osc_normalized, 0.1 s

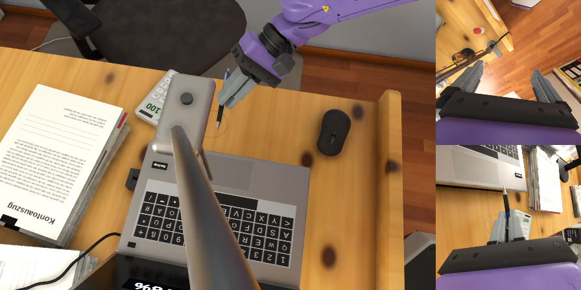R 389 -713 136, 76 -1 -66, 55 -53 65, 9. L 515 -91 348, 0 0 -100, 0 100 0, 94. Camera 594 -416 712, -22 -36 -91, -83 56 -2

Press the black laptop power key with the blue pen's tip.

[-0.035, 0.013, -0.055, 0.130, 0.066, -0.090, 0.99, 0.000, 0.000, 0.000, 0.000, 0.000, 0.000, -1.00]
